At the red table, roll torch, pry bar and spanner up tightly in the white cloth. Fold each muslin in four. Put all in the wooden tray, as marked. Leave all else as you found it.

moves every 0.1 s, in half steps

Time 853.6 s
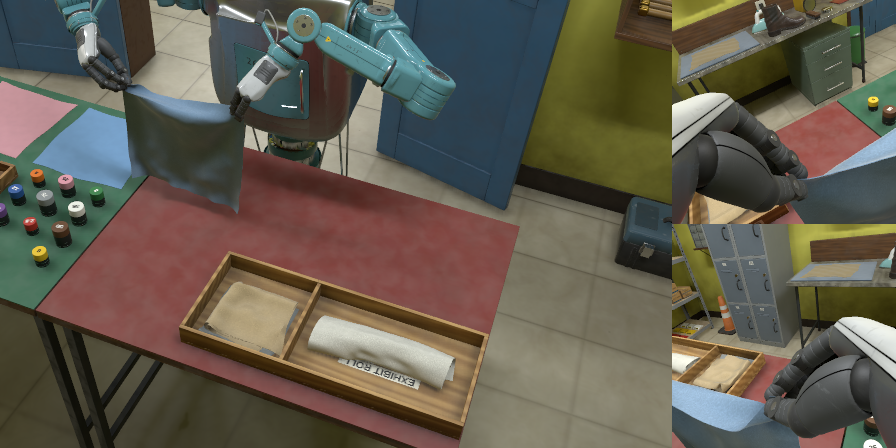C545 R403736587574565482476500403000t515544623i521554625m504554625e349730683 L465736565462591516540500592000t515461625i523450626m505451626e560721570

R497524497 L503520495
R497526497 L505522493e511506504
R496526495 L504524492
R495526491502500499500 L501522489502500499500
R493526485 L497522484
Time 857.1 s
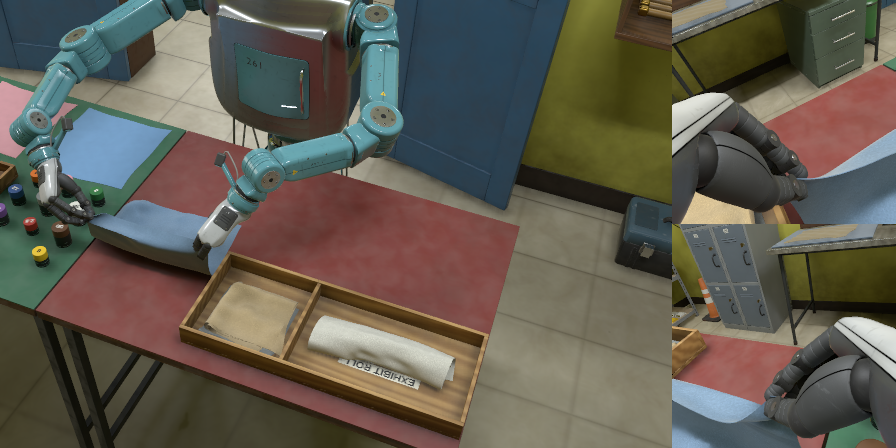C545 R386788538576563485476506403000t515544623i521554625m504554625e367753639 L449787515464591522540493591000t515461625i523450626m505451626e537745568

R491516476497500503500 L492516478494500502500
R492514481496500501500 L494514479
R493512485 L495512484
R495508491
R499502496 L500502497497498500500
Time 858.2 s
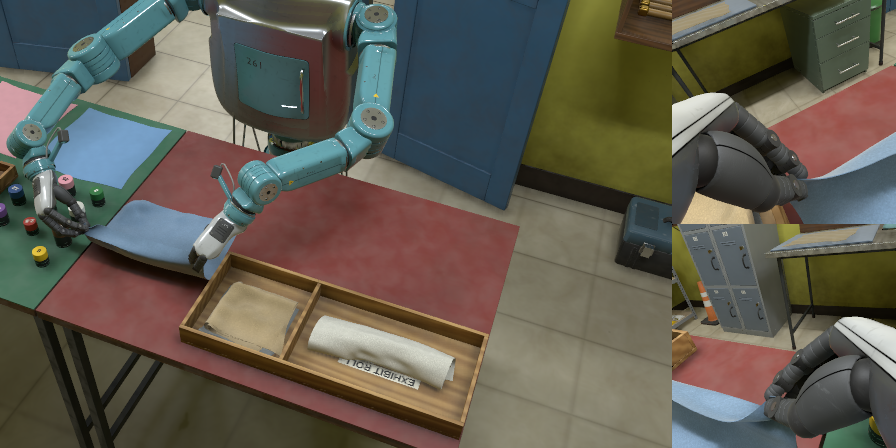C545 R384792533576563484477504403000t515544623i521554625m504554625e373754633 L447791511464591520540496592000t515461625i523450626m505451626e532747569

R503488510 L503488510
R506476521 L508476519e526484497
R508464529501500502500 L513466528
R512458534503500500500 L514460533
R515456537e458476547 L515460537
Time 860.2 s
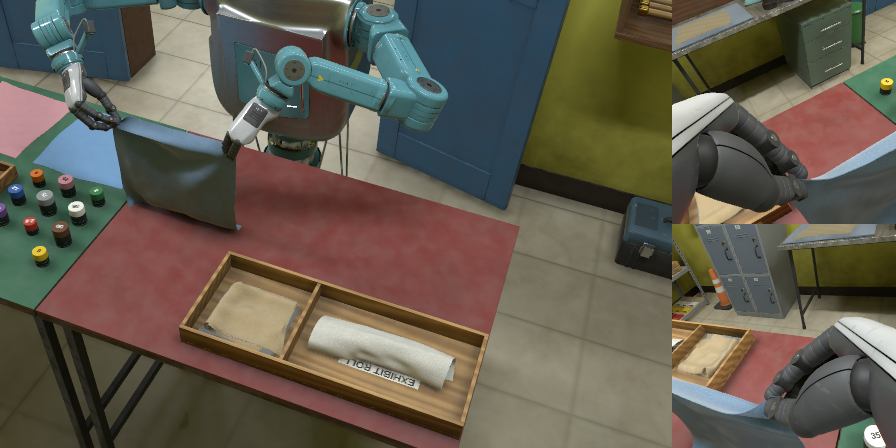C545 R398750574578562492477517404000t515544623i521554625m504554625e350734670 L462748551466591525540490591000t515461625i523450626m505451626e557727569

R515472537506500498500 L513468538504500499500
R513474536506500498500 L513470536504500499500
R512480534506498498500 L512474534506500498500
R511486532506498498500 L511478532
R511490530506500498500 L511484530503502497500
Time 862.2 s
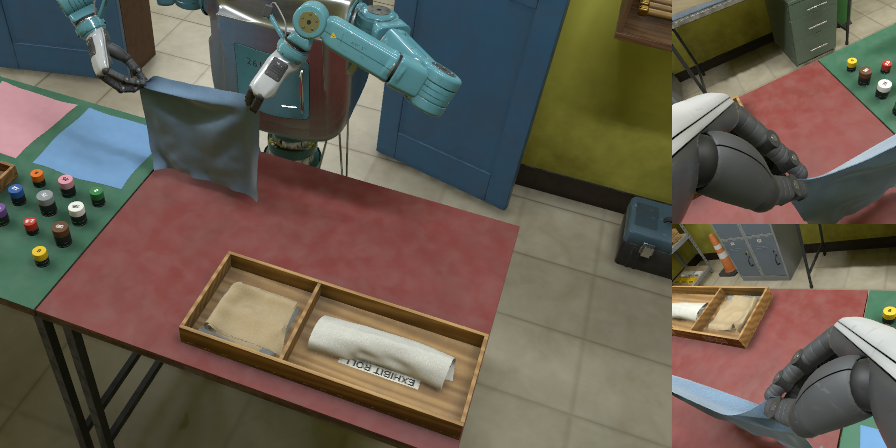C545 R408744600582557503479536409000t515544623i521554625m504554625e349730687 L471738577469589535539479590000t515461625i523450626m505451626e563720571

R500500500
hold
hold
hold
hold
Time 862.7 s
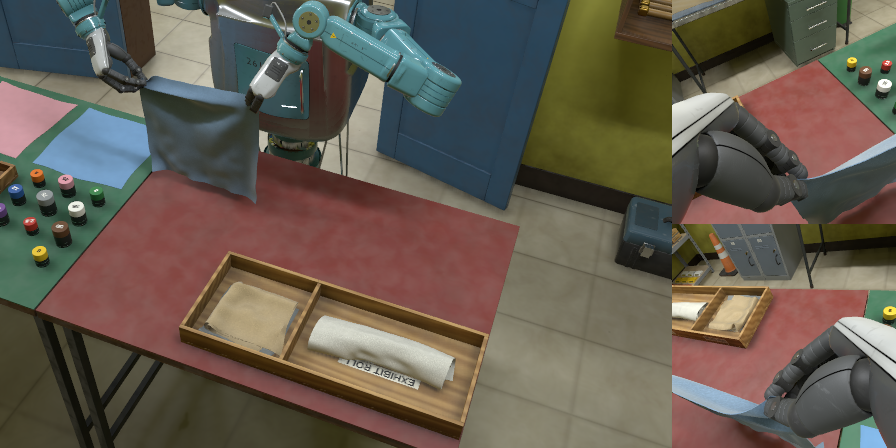C545 R408744600582557503479536409000t515544623i521554625m504554625e349730687 L471738577469589535539479590000t515461625i523450626m505451626e563720571

hold
hold
hold
hold
hold
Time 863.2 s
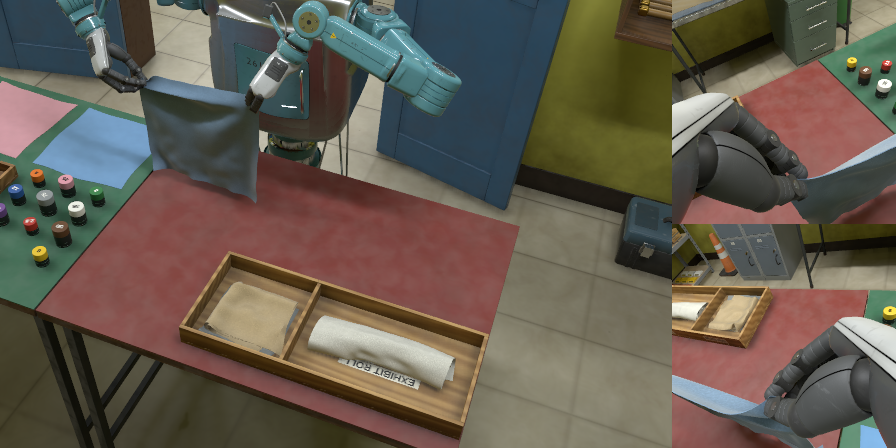C545 R408744600582557503479536409000t515544623i521554625m504554625e349730687 L471738577469589535539479590000t515461625i523450626m505451626e563720571

hold
hold
hold
R499506498 L499504498
R500512497500502500500 L500508497
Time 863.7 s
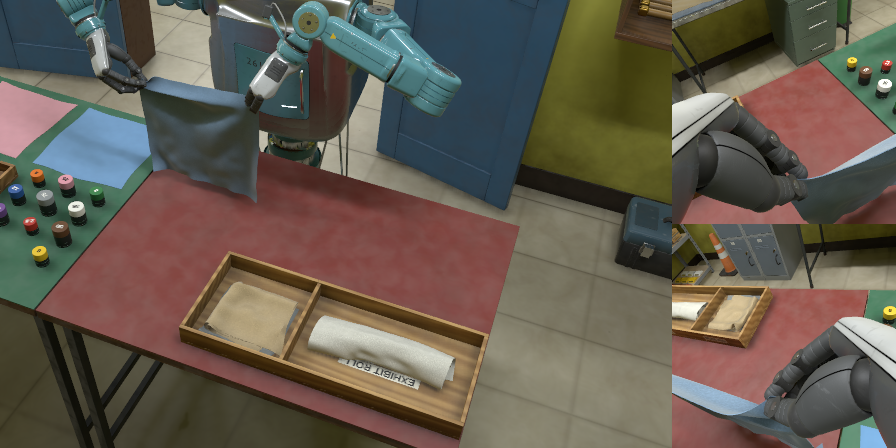C545 R408744600582557503479536409000t515544623i521554625m504554625e349730687 L471739577469589535539479590000t515461625i523450626m505451626e563720571

R499516496 L499510496
R499518496 L499512496
R499520493 L499514493502502499500
R499520493 L499514493
R498520491 L498514491
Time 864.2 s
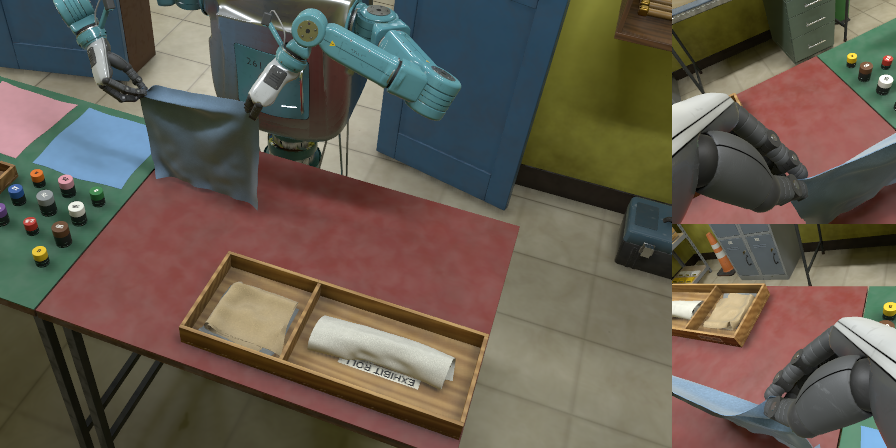C545 R408749598582557503478536409000t515544623i521554625m504554625e349731687 L471742576470588536540478589000t515461625i523450626m505451626e563722571

R496518488498500501500 L497512487
R493514482497500503500 L495510481497500500500
R492510478497500503500e500498484 L492510478
R491508473496500501500 L490508475498500501500
R490506472496502501500 L490506475497500503500
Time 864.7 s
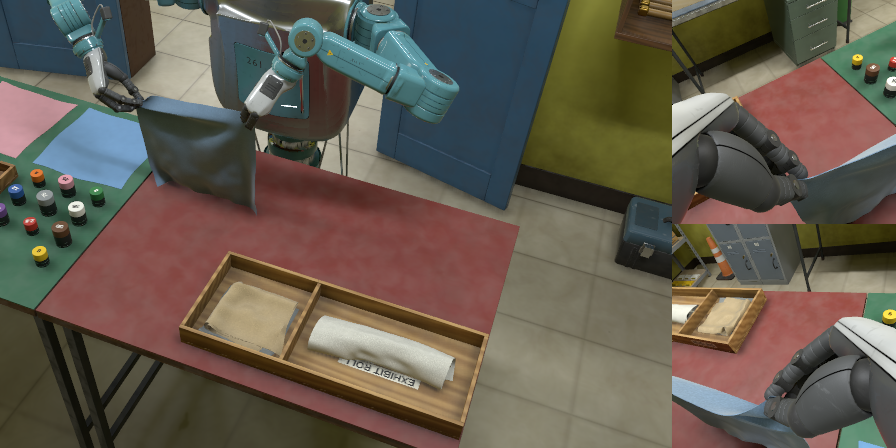C545 R406752593581558501478533408000t515544623i521554625m504554625e349732683 L469745570470589534540479589000t515461625i523450626m505451626e563724571

R490508472496502501500 L490506472
R489506470496500501500 L489506470497500500500
R489506470494500502500 L489504470496500501500
R489506470 L488504469
R489504470497500503500 L490504469497498503500
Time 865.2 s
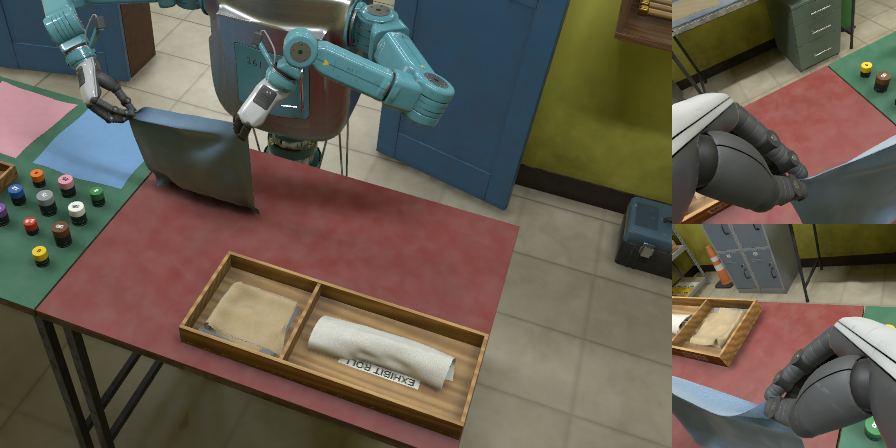C545 R403754585581559499477529407000t515544623i521554625m504554625e349733678 L466746562469590532540482590000t515461625i523450626m505451626e560725570

R488504469494500502500 L489504468
R488504469494500502500 L489504468496500501500
R488506469494500502500 L489506470
R489506470494502502500 L490506472497500503500
R490504472 L490506472
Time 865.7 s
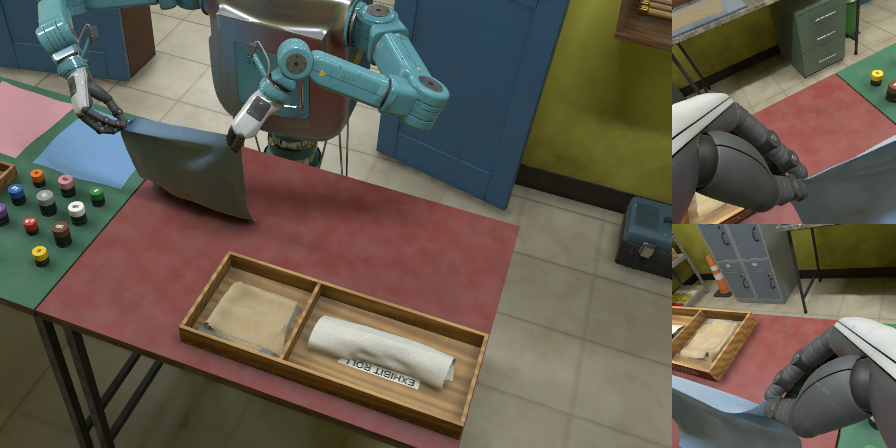C545 R400756576579561495476524406000t515544623i521554625m504554625e350735672 L464748554468590530540485590000t515461625i523450626m505451626e558727569

R491502476497500503500 L491504476497500500500
R492502481497500503500 L492504481497500500500
hold
hold
R500500500
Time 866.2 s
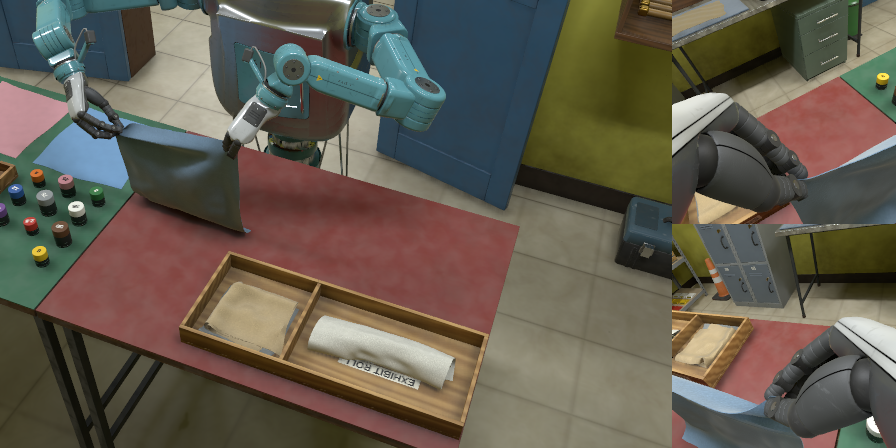C545 R399756573579561495476522405000t515544623i521554625m504554625e350736669 L462748551468590528540486590000t515461625i523450626m505451626e556727569

hold
hold
hold
hold
hold
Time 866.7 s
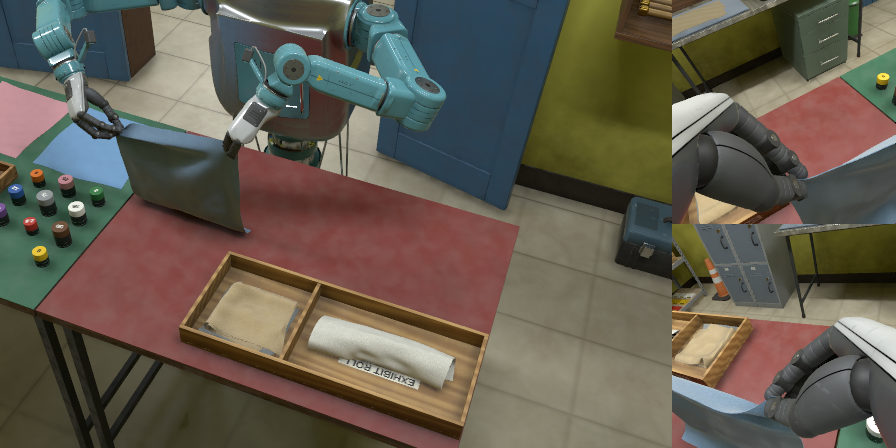C545 R399756573579561495476522405000t515544623i521554625m504554625e350736669 L462748551468590528540486590000t515461625i523450626m505451626e556727569

hold
hold
R498506494 L497506493498500501500
R494510489497498500500 L494514487
R492514483496498501500 L492522483498500501500
R489516480496500501500 L489526480497500503500
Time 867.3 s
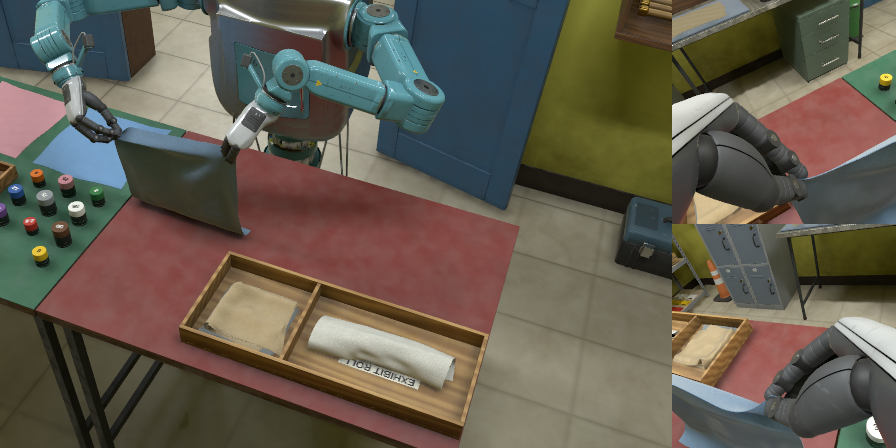C545 R398758571579561494477521405000t515544623i521554625m504554625e351737668 L461751548467590528540487591000t515461625i523450626m505451626e556729569

R490520478494500502500e503504487 L490528478e497510500
R490522475494500502500 L490530475497498503500e493508498
R489522473494500502500 L489532473496498501500
R489526473496500501500 L487534472496500501500
R489526470494500502500 L489534470497500503500
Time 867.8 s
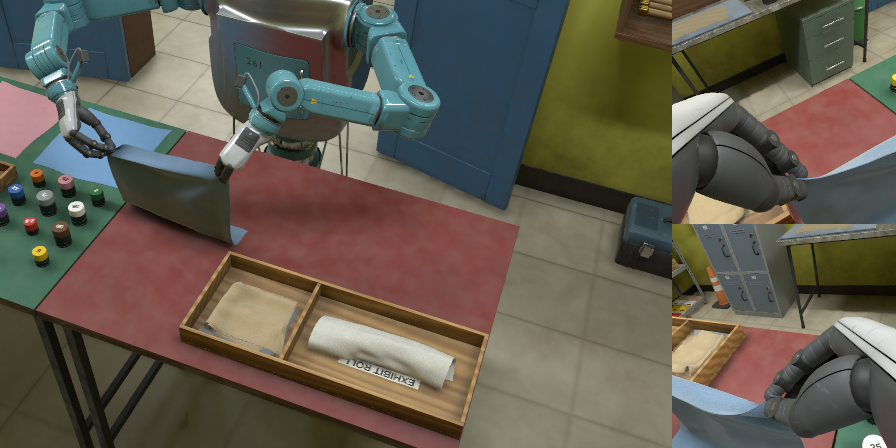C545 R395764564578562492477516404000t515544623i521554625m504554625e352739664 L458759541466591525540490591000t515461625i523450626m505451626e554732568

R489530470494500502500 L489536470497500503500
R490530469 L490536469496500501500
R488530469496502501500 L488536469
R488530469 L489536470
R489530470497500503500 L489536470497500503500
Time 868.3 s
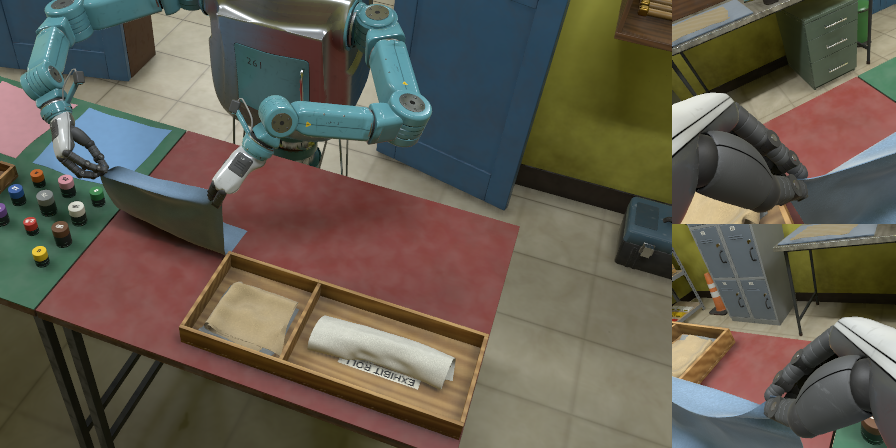C545 R392771556577562489477512403000t515544623i521554625m504554625e355744657 L455768533465591523540493591000t515461625i523450626m505451626e550737568

R490530472497500503500 L490536469
R489530470496500501500 L490536469
R489530470496500501500 L489534470497498500500
R490532469 L489536470
R492530471497502503500 L490534472498500501500
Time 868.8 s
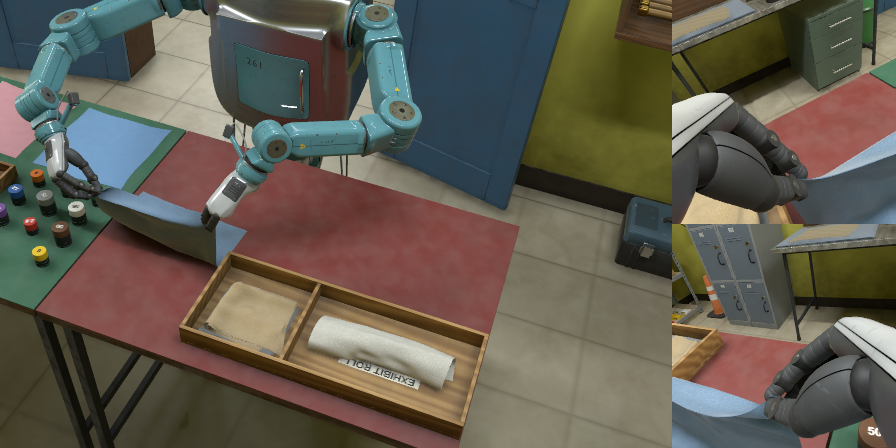C545 R389779548577563488477509403000t515544623i521554625m504554625e359749650 L452778525464591521540495592000t515461625i523450626m505451626e546742568

R490530472 L490532472497500503500
R489530473496500501500 L489530473
R490528472496500501500 L490530472e477506500
R491526473 L490528472497500500500e477504500
R491522473497500503500 L491524473
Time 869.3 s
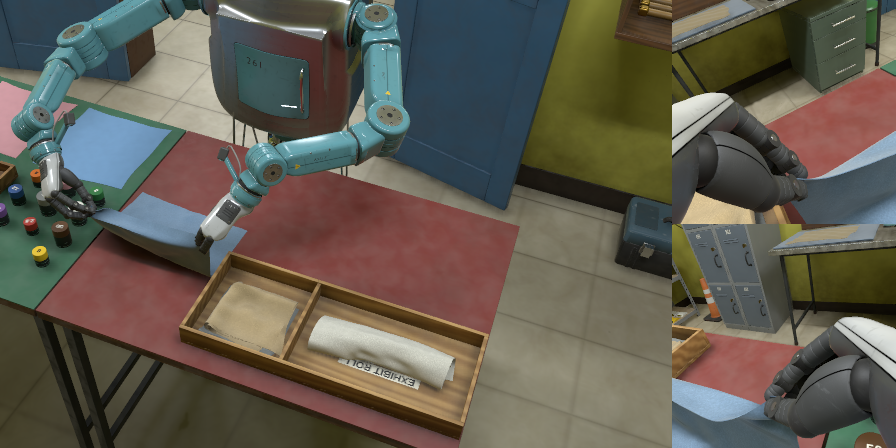C545 R386787541576563486477506403000t515544623i521554625m504554625e365753643 L450786518463591519540497592000t515461625i523450626m505451626e540745568

R491520476 L491524476
R492518478 L492518478498500501500
R493514482498502501500 L493514482
R493510485 L494510487
R495506491 L497506493
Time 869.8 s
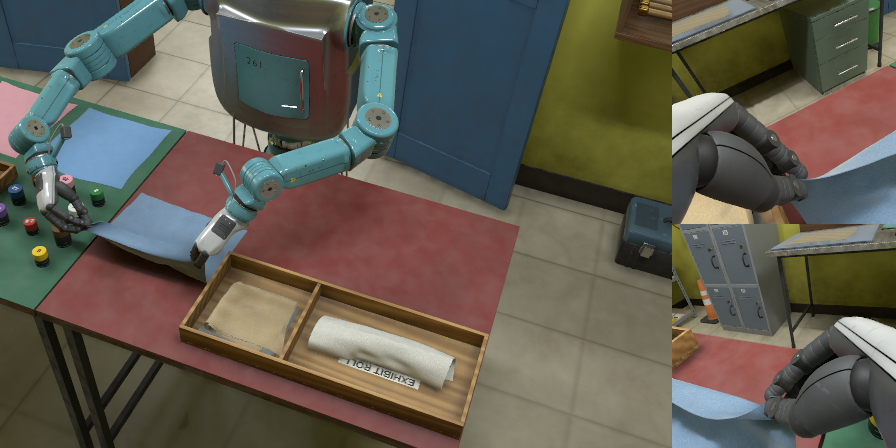C545 R384791535575564484476504403000t515544623i521554625m504554625e370754636 L448791513463591519541497591000t515461625i523450625m505451626e535747568

hold
hold
L500500500
hold
hold
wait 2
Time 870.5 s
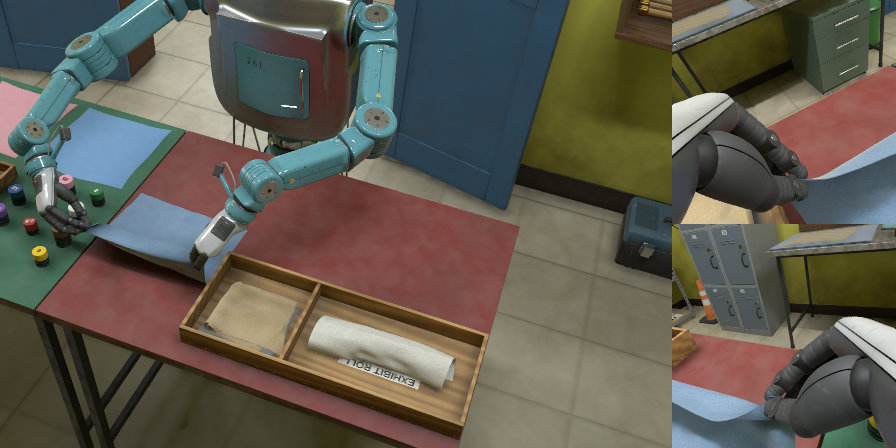C545 R384792535575564484476504403000t515544623i521554625m504554625e371754635 L448791512463591519540498591000t515461625i523450625m505451626e534747568

R503498510496496501500 L505498509496500501500
R506496521491494505500 L508496519493498501500
R510494528486492508500e470504542 L511496527490498500500
R512492534485490510500 L511496532488500502500
R512494537484490513500 L513498536487500503500
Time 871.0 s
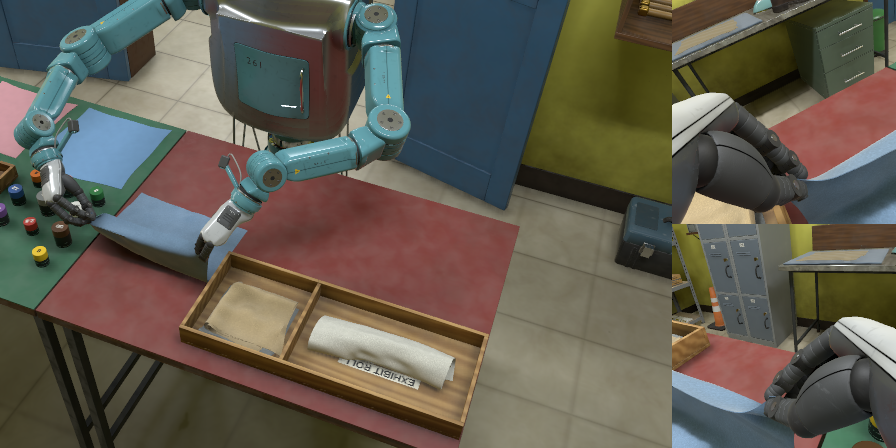C545 R386790541572567482483493402000t515544623i521554625m504554625e365755643 L450790518462592511540506592000t515461625i523450625m505451626e542748569

R513496538483490511500 L515498537486500501500
R513498538483490511500 L515500537486500501500
R512502537483488511500 L513504536486500501500e535508508
R510504535483488511500 L514506533486498501500
R510508535483488511500 L512510531486498501500
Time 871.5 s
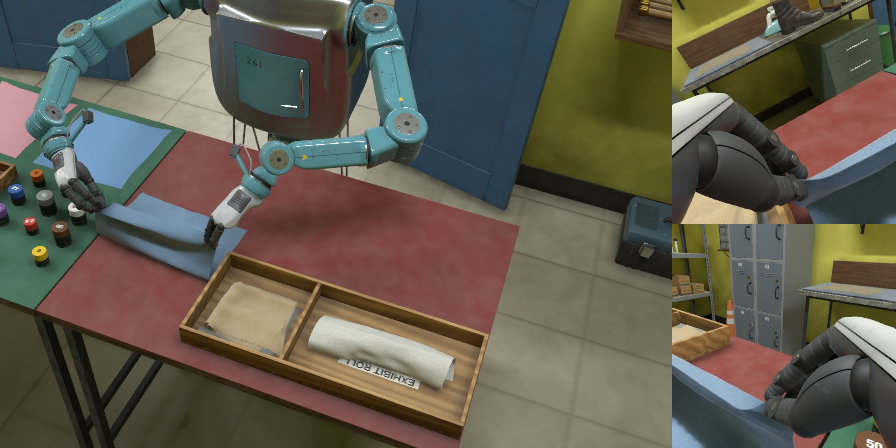C545 R389791551566572478494476403000t515544623i521554625m504554625e360758655 L453791527461592497538519590000t515461625i523450625m505452626e552751571

R512510534483490511500 L511512530486500501500
R512510534482490512500 L511512530486500501500
R512512534483488514500 L511512530486498501500
R512514534484488513500 L511514530486498501500
R511514532483490511500 L511516530486500501500
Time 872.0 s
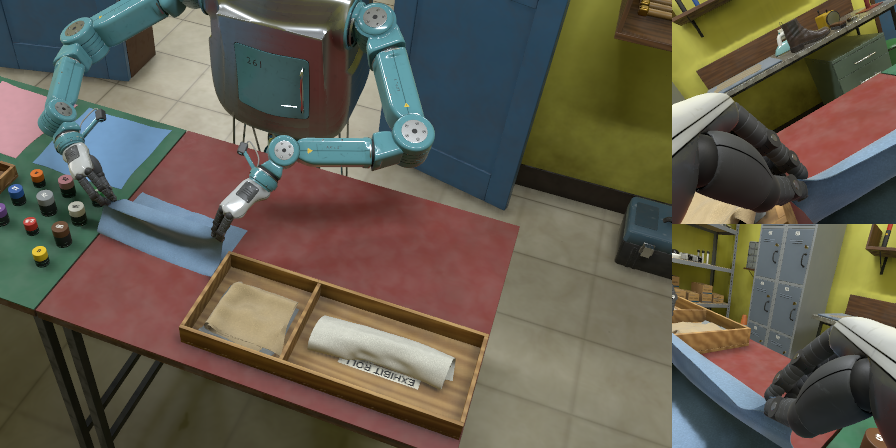C545 R393794559560575472507461408000t515544623i521554625m504554625e359762664 L456794534459590485537532587000t515461625i523450625m505452626e557757574

R510516531483490511500m501496498 L511518527486500501500
R510518528483488511500 L511518527486500501500
R510518528483488511500 L510520525486498501500
R510518528483490511500 L509520527486498501500e511522514
R510518528484490513500 L509520527486500501500
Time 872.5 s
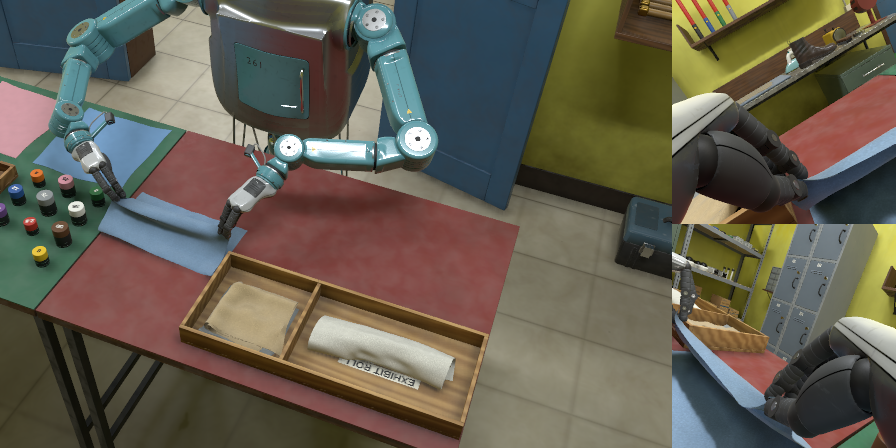C545 R395799567555576466520448417000t515544623i521554625m504554625e360768672 L458799541458587472536544582000t515461625i523450625m505452626e561764579

R509520527484490513500 L509520524486500501500
R507520525483490511500e505514522 L510522522487500503500
R508520522485490510500e508514519 L509522521488498502500
R506518521488492510500 L508520519488498502500
R506520521488492510500 L508520519488498502500
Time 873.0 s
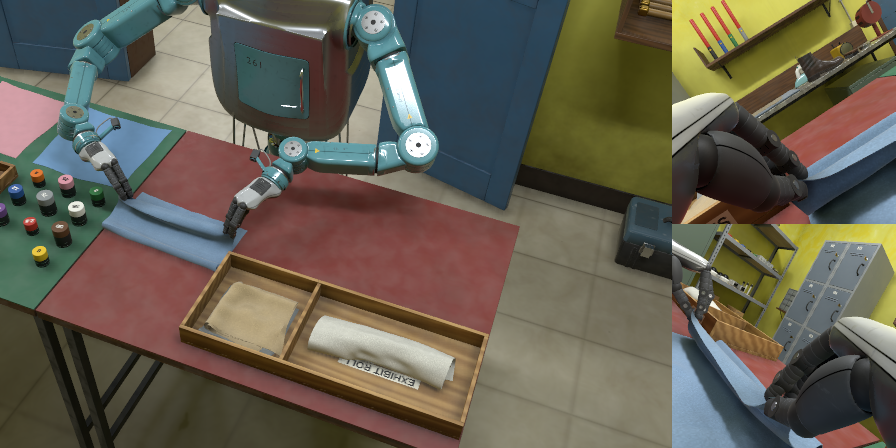C545 R397804573550576460532440427000t515544623i521554625m504554625e362772678 L460804546457582462535554577000t515461625i523450625m505452626e563770583

R507520518486492508500 L508522519488500502500
R505520516486492508500 L507522518488500502500
R505520516489492509500 L507520515490500500500
R504516515491494508500 L506516513492498499500
R504512512494494505500 L504512512493498501500
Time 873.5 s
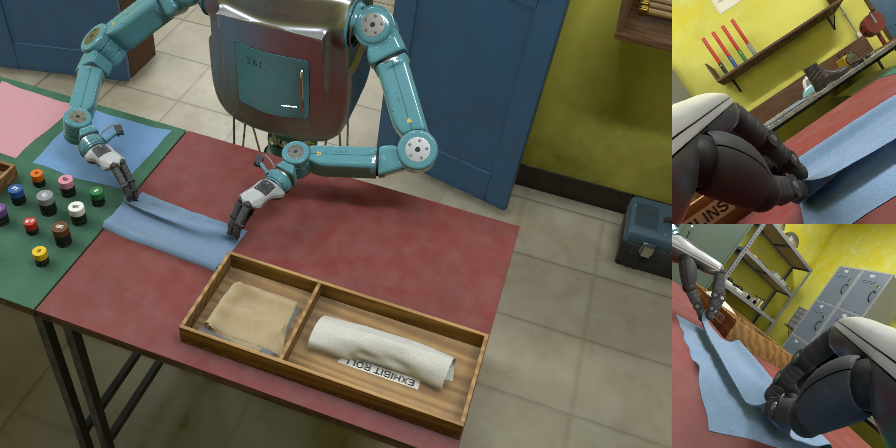C545 R399809577548575455541435436000t515544623i521554625m504554625e365776682 L462809551457578455534560572000t515461625i523450625m505452626e564775588

R503508507497496503500 L503508507
hold
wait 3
R500500503498500501500 L501502502499500498500
R502502506497500503500 L502502506497500500500
R503502510495498504500 L503502510496500501500
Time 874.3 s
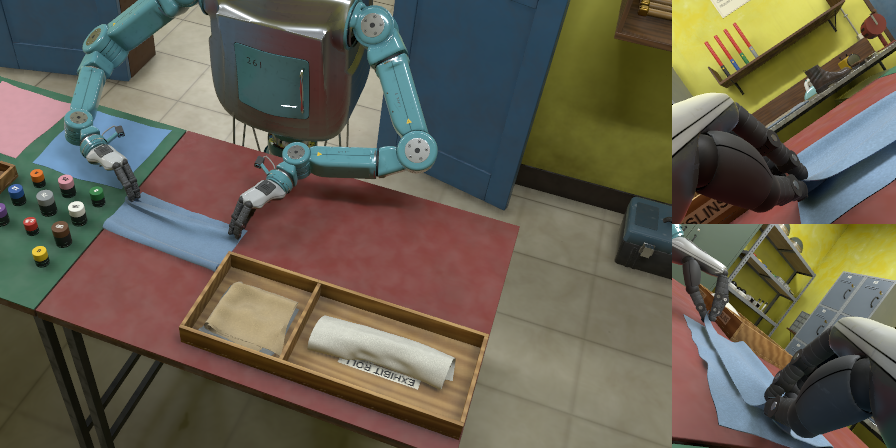C545 R400809578547575454543435438000t515544623i521554625m504554625e366777683 L462810552457577453533562571000t515461625i523450625m505452626e564777589

R506502513495496504500 L504502512496500501500
R507502515495496504500 L506504513494500499500
R505504516494496505500 L506504513494500499500e504502502
R505504516494498505500 L506504513
R507504515494498505500 L506504513496500501500
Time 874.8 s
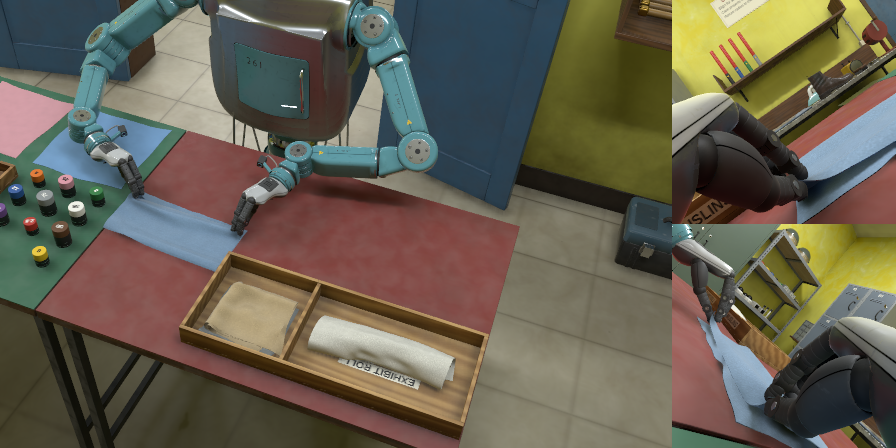C545 R401810582546575452548434442000t515544623i521554625m504554625e366778686 L464810555456575450533565568000t515461625i523450625m505452626e565778591

R506502511495498504500 L504504512
R505502509497498503500 L503502507497500500500
R501500504498498501500
L501500502
R500500500
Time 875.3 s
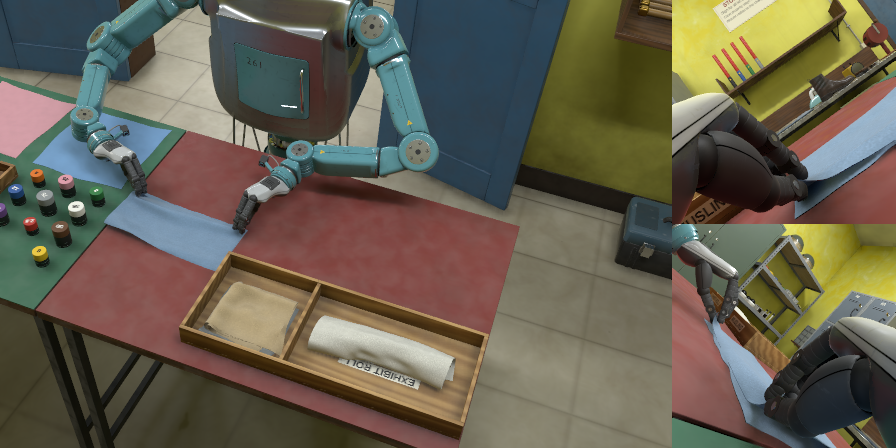C545 R402811583545574450550433445000t515544623i521554625m504554625e367778688 L464811557456574449533566567000t515461625i523451625m505452626e566779592

hold
hold
R502498499t501509497i500491497m500497499 L499500498t502483493i497510495m500505497
R500494497t500502499i500496498m500500499 L499498498t501488496i498505498m500501498
R502494496t500494501i500502500m500503500 L497498497t501500498i499494500m499492499
R502494496t500492501i500503500m500503500 L497496497t501499499i499497500m499495500
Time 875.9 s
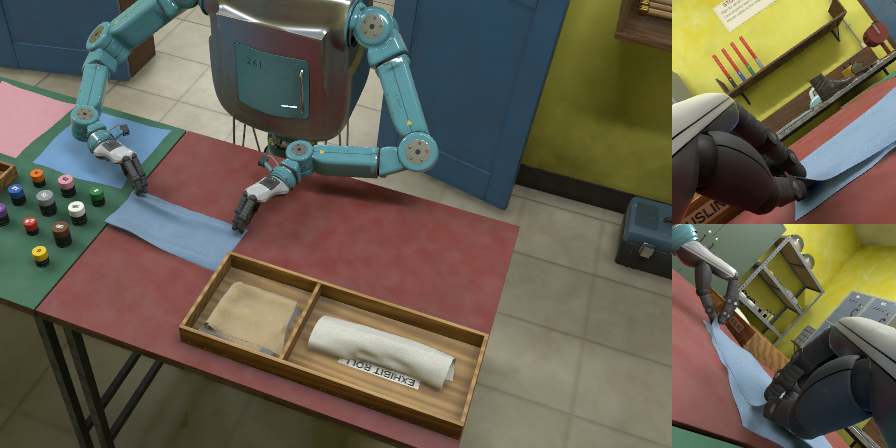C545 R402810583545574450550433445000t515541623i521555625m504556625e367778688 L464810556456574449533566567000t515461624i522448625m504447625e566779592

R503492497t500489502i500507501m500506501 Lt501505499i499490500m499491500
R503492497t500493501i500505501m500503501 L499496498t500504501i499494500m500496501
R503494495t500495500i500505500m500504500 Lt500508500i500491499m500493500
R502494496 L497498497t500505500i500496500
R502496499
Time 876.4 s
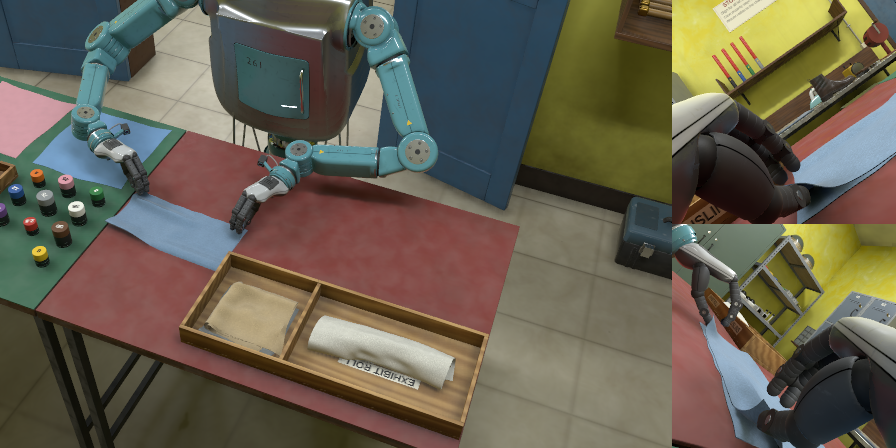C545 R403808582545574450550433445015t515532624i521562625m504561625e366778687 L464810556456574449533566567014t515468624i521438625m504439625e565779591

hold
hold
R498500501 L503500503
R498500504t500499500m500501500 L504500505m500499500
R498500510e493490508 L505500506
R498500510i500501500e493490508 L505500509t500501500i500499500
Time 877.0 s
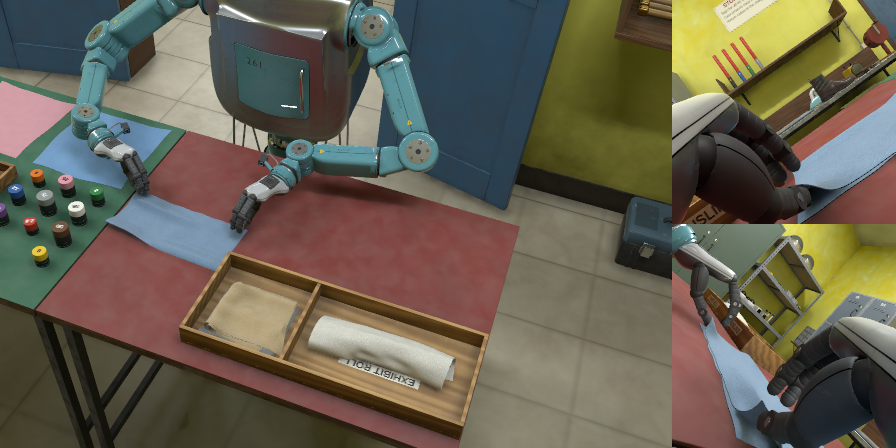C545 R403808583545574450550433445016t515531624i521562625m504562625e365777688 L464810556456574449533566567016t515468624i521438625m504437625e566779592

R496500511 L506500511
R496500511m500501500 L508500509
R496498511 L507498512
R497498513t500499500i500501500m500501500 L507498512t500501500i500499500m500499500
R497496515 L507498512
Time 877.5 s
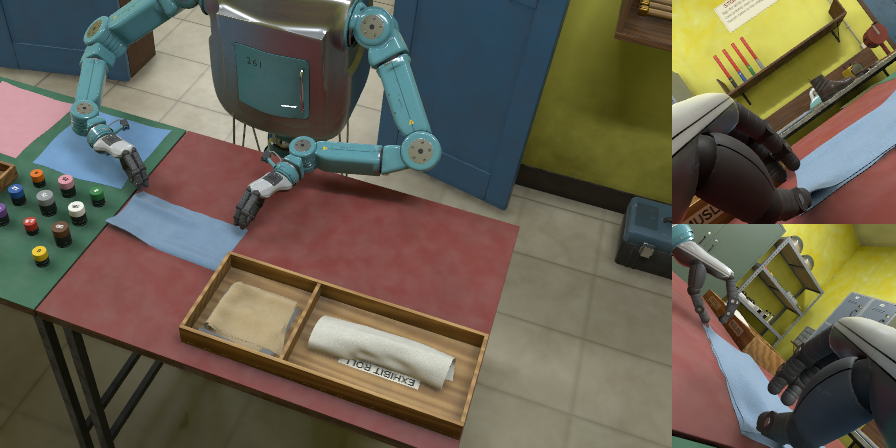C545 R402808586545574450550433445018t515531624i521563625m504563625e365776691 L466809559456574449533566567017t515469624i521437625m504437625e568779593

R497496515t500498500m500501500 L507496515t500501500i500499500m500498500
R497496515 L507496515
R498494514i500501500 L507496512t500501500i500499500
R497496513 L506496511
R498496510 L505496509
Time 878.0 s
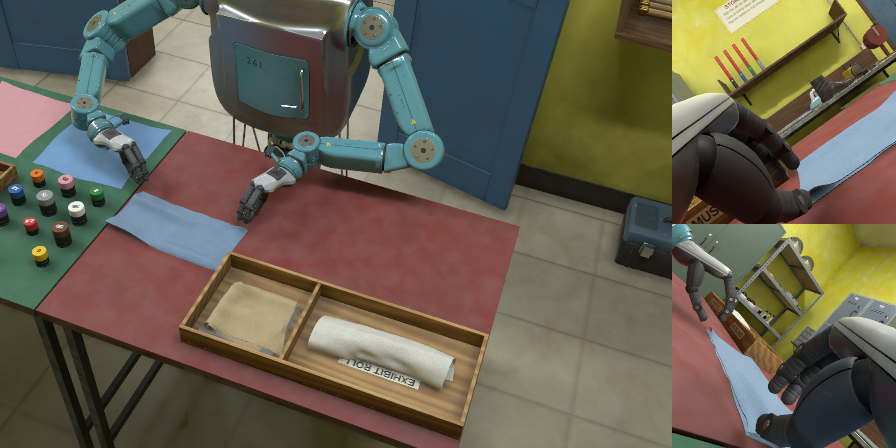C545 R401806590545574450550433445021t515529624i521564625m504564625e364774694 L468808563456574449533566567020t515471624i521435625m504435625e569779594

L504498505
L501500502
R500500500
hold
hold
R500496503501500502500 L494492499500506497500t500501500i500499500m500499500e500486487
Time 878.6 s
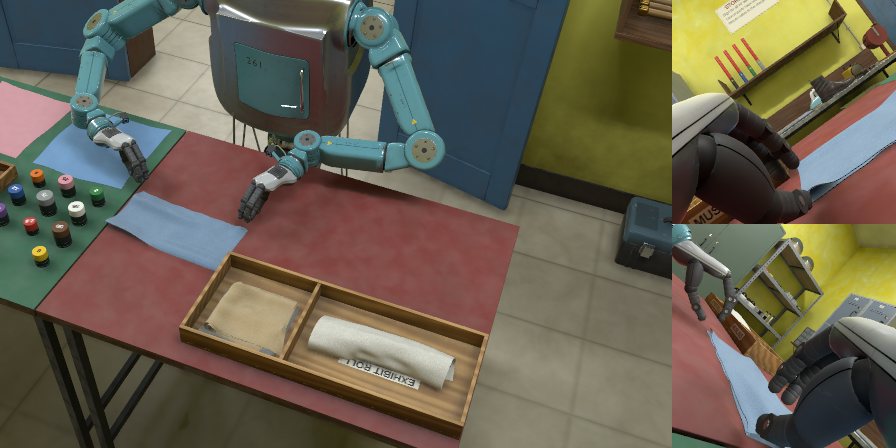C545 R401806590545574450550433445021t515529624i521565625m504564625e364773695 L468808563456574449533566567021t515471624i521435625m504435625e570779595

R501490504501502502500m500501500 L487484500505514493500t500503500i500498500m500498500
R501486507504504502500 L482478499508520488500
R501482507504504502500t500499500i500501500 L479474496510524487500t500503500i500497500m500497500
R501480507504504505500 L476470496511526486500t500502500
R502480506504506505500 L475470497511528486500t500503500i500497500m500497500
